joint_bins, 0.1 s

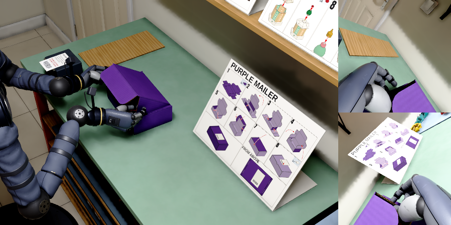R joints 4 15 -37 120 -44 -65 142, 542 -110 107, 86 45 -23, 43 -89 -11, 0, tips 17 42 124, 16 59 125, 7 44 67, -10 41 60, -21 40 54. L joints 18 23 -56 119 -44 -87 158, 530 104 106, 91 -34 -23, -32 -94 11, 18, tips 14 -24 124, 15 -70 126, 7 -44 74, -10 -41 65, -22 -40 58. Torso joints 682. Base. Camera 96 -1261 1182, 33 67 -67, 90 -44 -1

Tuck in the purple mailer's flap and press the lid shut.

128 128 128 128 128 128 128 0 127 128 128 128 128 128 128 128 128 128 128 128 128 128 128 128 129 129 129 128 128 128 49 128 128 128 128 128 128 128 128 128 128 128 128 128 128 128 128 128 128 128
